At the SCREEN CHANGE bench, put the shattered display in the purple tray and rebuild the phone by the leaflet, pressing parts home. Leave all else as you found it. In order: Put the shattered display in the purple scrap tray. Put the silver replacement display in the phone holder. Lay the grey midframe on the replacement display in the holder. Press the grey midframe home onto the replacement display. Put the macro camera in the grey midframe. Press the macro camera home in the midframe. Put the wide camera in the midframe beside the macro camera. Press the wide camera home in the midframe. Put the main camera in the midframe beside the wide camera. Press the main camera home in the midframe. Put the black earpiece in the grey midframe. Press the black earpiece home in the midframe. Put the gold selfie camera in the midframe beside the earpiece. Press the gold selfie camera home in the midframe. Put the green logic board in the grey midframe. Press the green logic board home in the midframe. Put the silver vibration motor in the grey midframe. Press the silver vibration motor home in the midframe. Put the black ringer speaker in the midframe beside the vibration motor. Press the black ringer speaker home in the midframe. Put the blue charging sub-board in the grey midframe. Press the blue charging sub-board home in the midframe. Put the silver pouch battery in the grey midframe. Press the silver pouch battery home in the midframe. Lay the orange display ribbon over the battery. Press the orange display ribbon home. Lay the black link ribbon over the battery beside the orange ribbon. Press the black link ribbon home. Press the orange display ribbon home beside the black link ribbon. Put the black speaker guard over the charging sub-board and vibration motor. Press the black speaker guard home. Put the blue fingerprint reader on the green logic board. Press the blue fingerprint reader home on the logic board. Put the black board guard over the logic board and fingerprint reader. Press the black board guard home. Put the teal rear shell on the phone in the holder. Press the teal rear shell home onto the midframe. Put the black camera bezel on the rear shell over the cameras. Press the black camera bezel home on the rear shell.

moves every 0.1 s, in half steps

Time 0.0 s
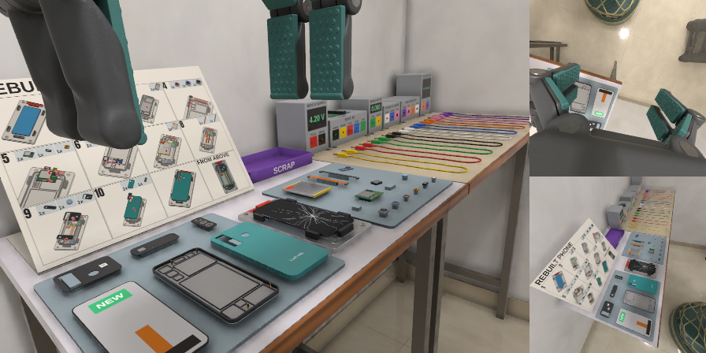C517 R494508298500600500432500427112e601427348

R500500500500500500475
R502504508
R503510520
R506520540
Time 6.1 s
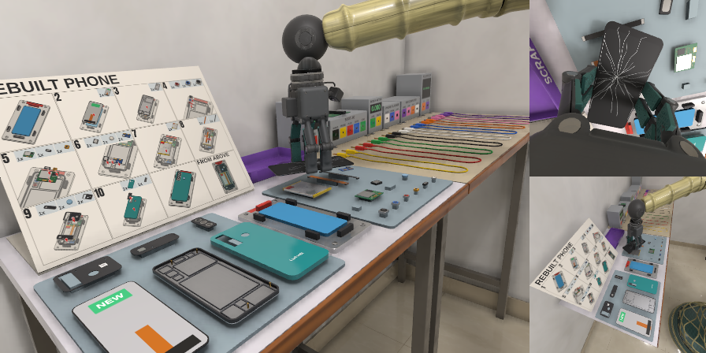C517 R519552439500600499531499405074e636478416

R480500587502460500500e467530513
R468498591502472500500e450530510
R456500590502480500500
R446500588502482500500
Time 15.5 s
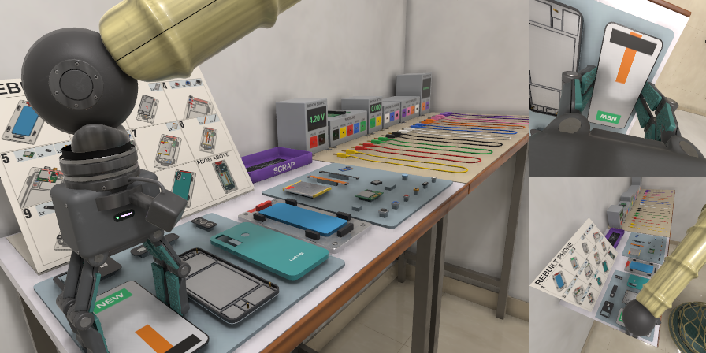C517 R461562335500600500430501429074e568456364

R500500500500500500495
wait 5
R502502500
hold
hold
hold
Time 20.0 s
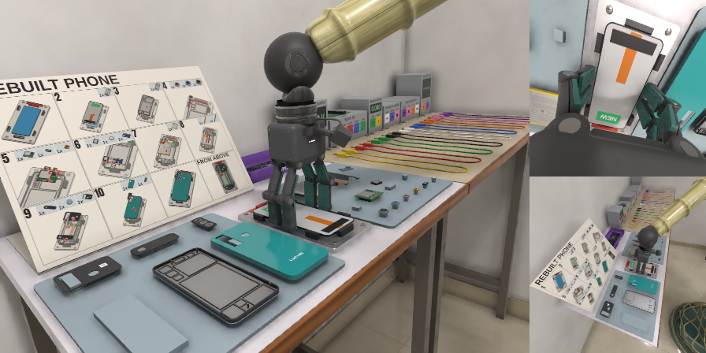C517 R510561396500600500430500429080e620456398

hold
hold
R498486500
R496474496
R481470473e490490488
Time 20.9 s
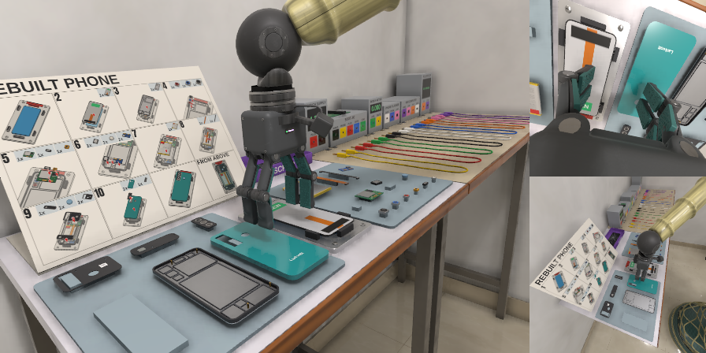C517 R500555382500600500430500429080e611451391

R437502415e432494461
R439502417e434496461
R441500420e434496461
R447502430e441500464
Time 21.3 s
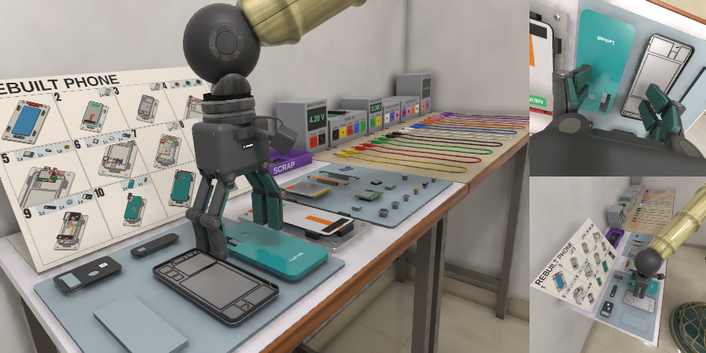C517 R486555363500600500430500429087e595450382

R456508440e451504470
R472510459e465506481
R483512473e476504489
R490512488e486504495
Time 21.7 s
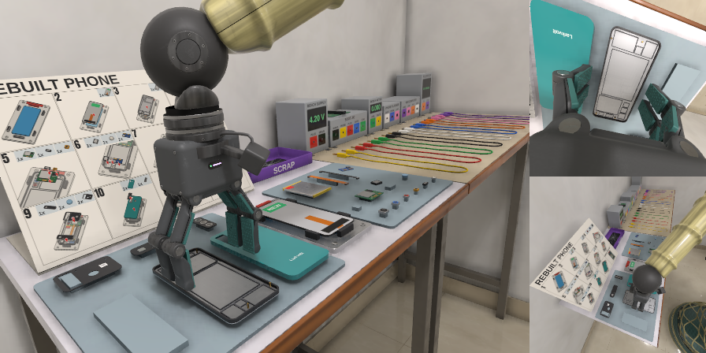C517 R479557353501600500430500429087e587451376

R496510496e494504500
R500508500e498504502
Re498502502
hold
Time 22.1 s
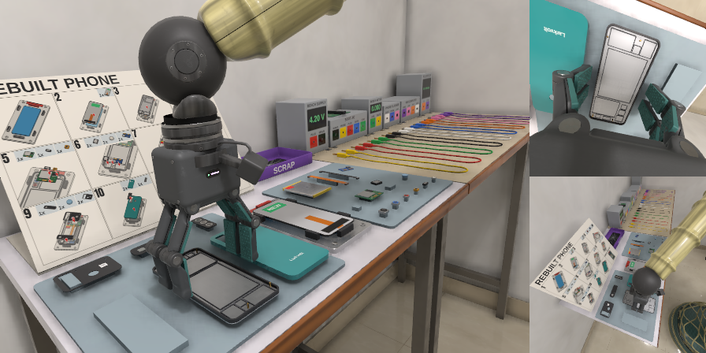C517 R479559353500600500430500429087e586451376

hold
hold
R500504500
R500510498
R500510498
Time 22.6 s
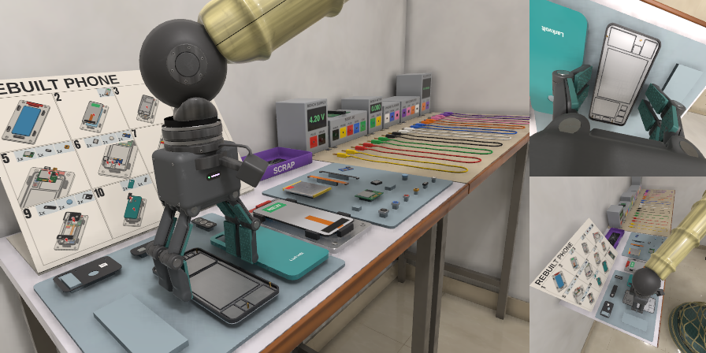C517 R479560353500600500430500429087e586452376

R500506500
R500504500
hold
hold
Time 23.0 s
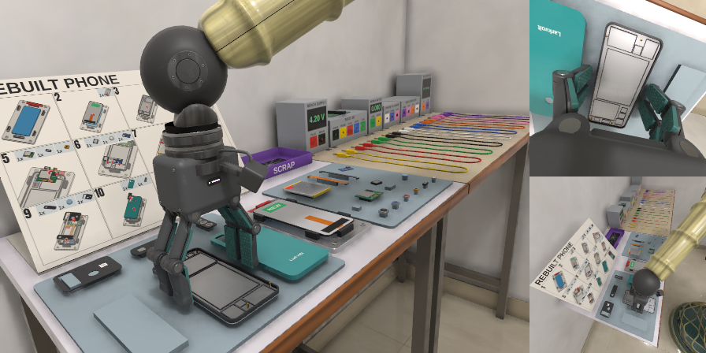C517 R479561353500600500430500429087e585452376

R500500500502500500483
hold
R500500498
hold
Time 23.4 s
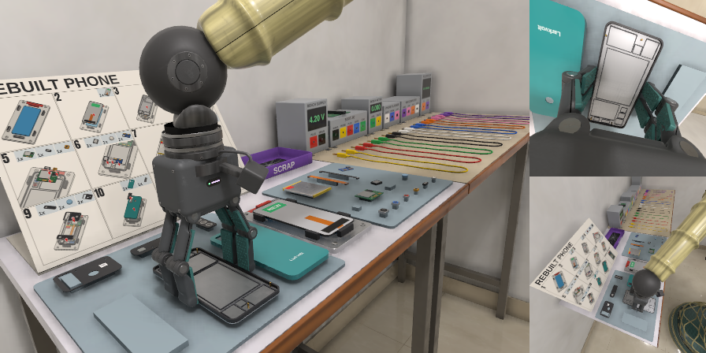C517 R479561353500600501430501429074e585452376

hold
hold
R500488500
R504474504
R519466525e531494515
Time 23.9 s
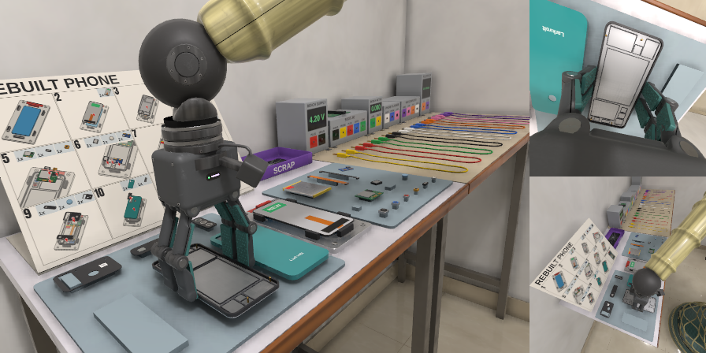C517 R479558353500600501430500429074e586451376

R536468550e551496530
R551480570e562498539
R559492578e566500543
R561498583e566504541
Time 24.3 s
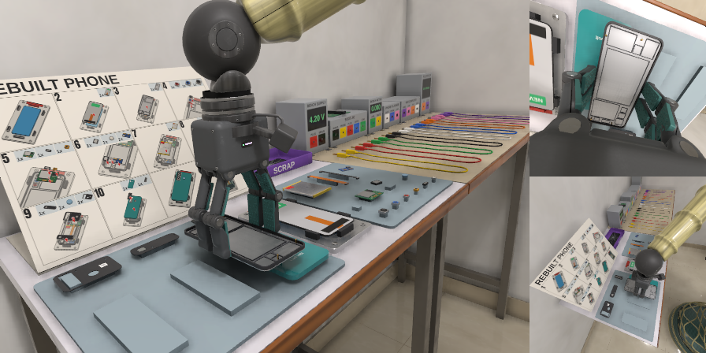C517 R489554367500600500430500429074e599450384

R561500583e566506539
R561500583e567508537
R559500578e565508533
R551502570e555510528
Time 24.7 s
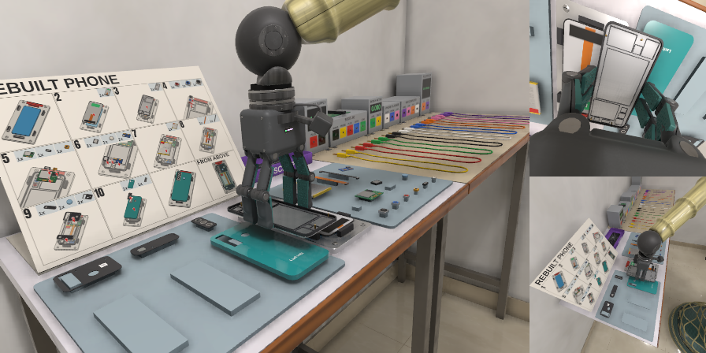C517 R502554386500600500430500429074e614452393

R544506560
R530510541
R517514523
R508512510
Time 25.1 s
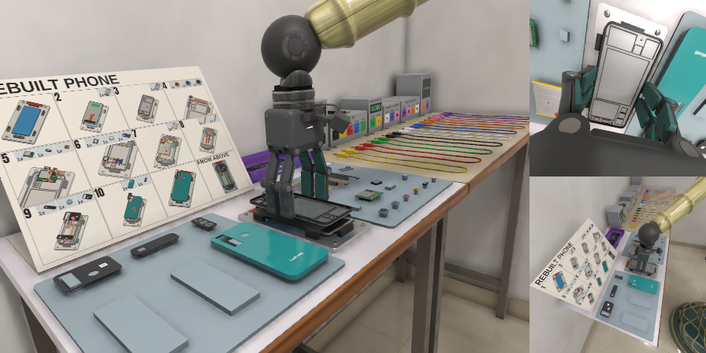C517 R510556396500600500430500429074e621454397

R504510504
R500508500
hold
hold
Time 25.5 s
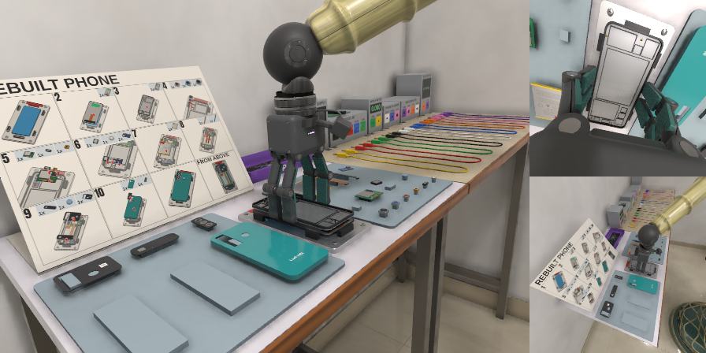C517 R510558396500600501430501429074e621454397

R500500500
hold
hold
R500504498
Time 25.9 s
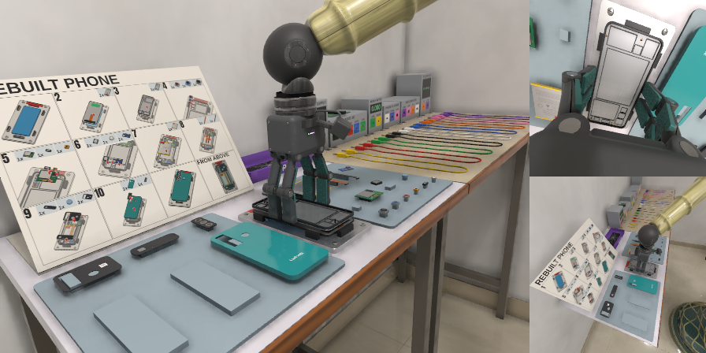C517 R510558396500600501430501429074e621454397

R500506498
R500506500
R500504500
R500502498
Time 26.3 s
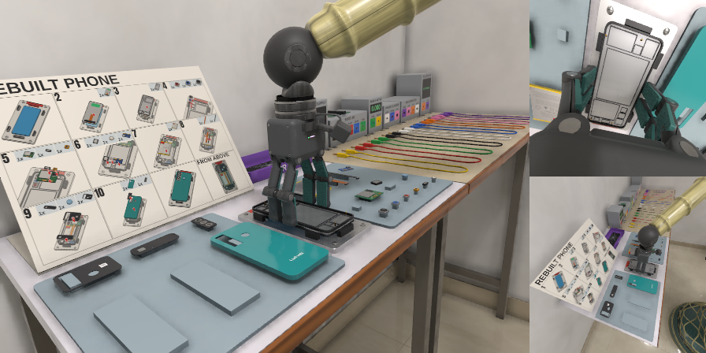C517 R510560396500600501430501429074e621455397

R500500498500500500510
R500500500500500500505
R500500500
hold
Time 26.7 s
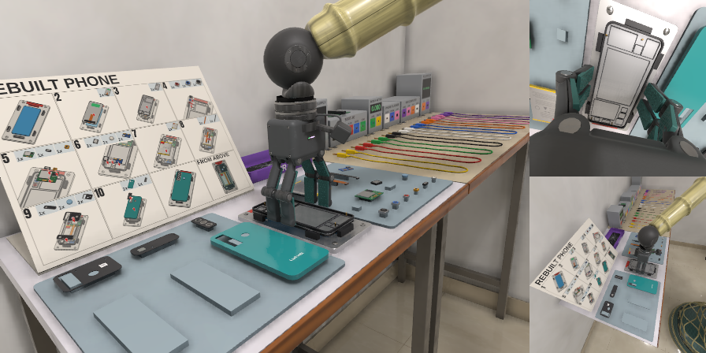C517 R510560396500600500430500429079e621455397

hold
hold
R500494498
R502486498
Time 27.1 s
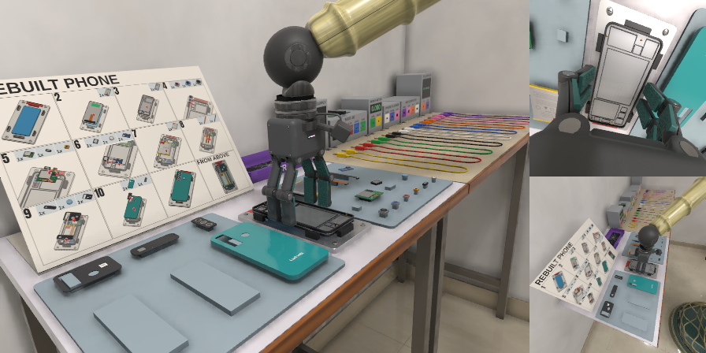C517 R510559396500600501430500429080e621454397

R504484496e510500502
R504488494
hold
hold
